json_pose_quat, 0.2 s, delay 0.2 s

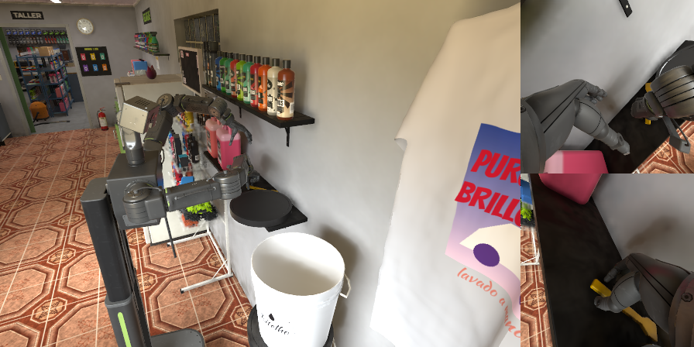R 545 188 13, 2 2 -100, 65 76 3, 18, tips 12 18 104, 13 61 105, 5 37 62, -8 34 56, -18 33 50. L 504 211 240, 0 0 -100, -100 0 0, 81, tips 13 10 103, 18 -89 104, 3 -89 105, -11 -90 102, -24 -88 86. Camera 239 -1158 714, 23 88 -42, 97 -26 0
{"right": {"position": [0.545, 0.188, 0.013], "rotation": [0.003, 0.347, 0.938, 0.013], "gripper": 0.018, "thumb": [0.012, 0.018, 0.104], "index": [0.013, 0.061, 0.105], "middle": [0.005, 0.037, 0.062], "ring": [-0.008, 0.034, 0.056], "little": [-0.018, 0.033, 0.050]}, "left": {"position": [0.504, 0.211, 0.240], "rotation": [0.000, 0.707, -0.707, 0.000], "gripper": 0.081, "thumb": [0.013, 0.010, 0.103], "index": [0.018, -0.089, 0.104], "middle": [0.003, -0.089, 0.105], "ring": [-0.011, -0.090, 0.102], "little": [-0.024, -0.088, 0.086]}}

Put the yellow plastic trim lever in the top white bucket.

{"right": {"position": [0.545, 0.188, 0.010], "gripper": 0.002, "thumb": [0.013, 0.023, 0.104], "index": [0.013, 0.057, 0.105], "middle": [0.005, 0.037, 0.063], "little": [-0.017, 0.033, 0.050]}, "left": {"position": [0.505, 0.212, 0.240]}}
